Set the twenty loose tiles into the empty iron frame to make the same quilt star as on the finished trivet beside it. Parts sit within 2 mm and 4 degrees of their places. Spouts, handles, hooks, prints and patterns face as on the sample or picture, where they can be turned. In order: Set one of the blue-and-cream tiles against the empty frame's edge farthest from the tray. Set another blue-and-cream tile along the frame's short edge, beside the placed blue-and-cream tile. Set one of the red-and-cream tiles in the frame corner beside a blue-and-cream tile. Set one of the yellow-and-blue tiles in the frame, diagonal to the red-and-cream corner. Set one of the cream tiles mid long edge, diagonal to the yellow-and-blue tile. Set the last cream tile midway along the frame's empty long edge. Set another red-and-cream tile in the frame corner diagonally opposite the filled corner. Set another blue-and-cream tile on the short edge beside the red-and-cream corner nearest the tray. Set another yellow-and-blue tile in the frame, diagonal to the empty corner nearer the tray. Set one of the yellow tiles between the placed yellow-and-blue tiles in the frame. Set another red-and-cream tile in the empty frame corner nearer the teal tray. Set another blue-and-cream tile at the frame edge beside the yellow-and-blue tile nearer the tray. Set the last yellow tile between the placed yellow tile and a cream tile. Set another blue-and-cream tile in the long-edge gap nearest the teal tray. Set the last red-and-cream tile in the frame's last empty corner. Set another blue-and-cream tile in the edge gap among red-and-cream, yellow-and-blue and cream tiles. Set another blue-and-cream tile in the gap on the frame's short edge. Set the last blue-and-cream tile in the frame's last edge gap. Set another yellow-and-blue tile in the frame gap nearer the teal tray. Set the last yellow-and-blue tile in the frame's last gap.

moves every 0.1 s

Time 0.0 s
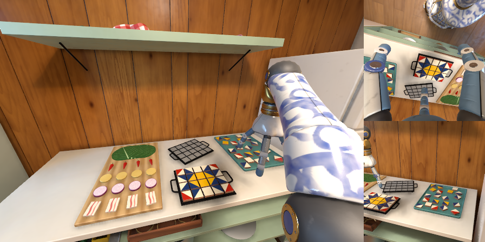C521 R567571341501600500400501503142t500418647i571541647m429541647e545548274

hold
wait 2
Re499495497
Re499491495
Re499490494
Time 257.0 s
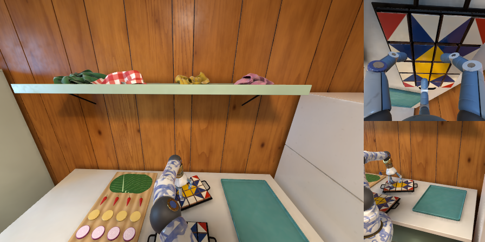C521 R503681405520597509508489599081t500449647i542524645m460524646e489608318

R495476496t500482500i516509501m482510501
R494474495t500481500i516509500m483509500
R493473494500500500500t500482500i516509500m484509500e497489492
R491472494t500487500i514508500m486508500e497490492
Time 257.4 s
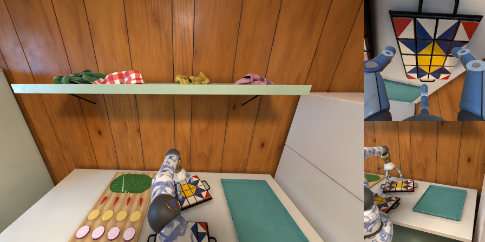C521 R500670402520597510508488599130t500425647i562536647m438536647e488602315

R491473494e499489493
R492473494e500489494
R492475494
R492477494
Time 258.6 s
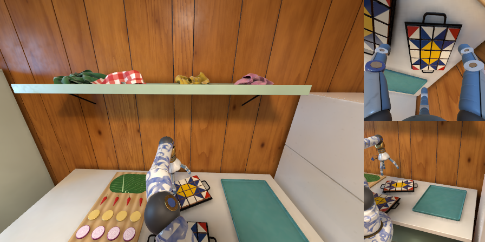C521 R494650398520597510509488599142t500418647i571541647m429541647e488594311

hold
hold
hold
hold
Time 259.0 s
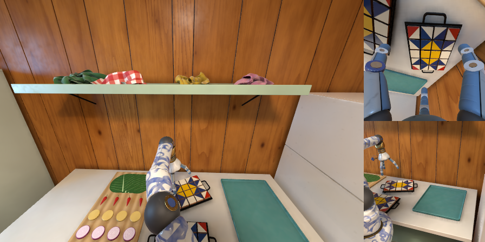C521 R494650398520597510508489599142t500418647i571541647m429541647e488594311

hold
hold
hold
hold
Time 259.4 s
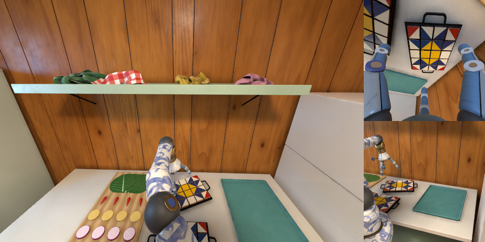C521 R494651398520597510508489599142t500418647i571541647m429541647e488594311

done
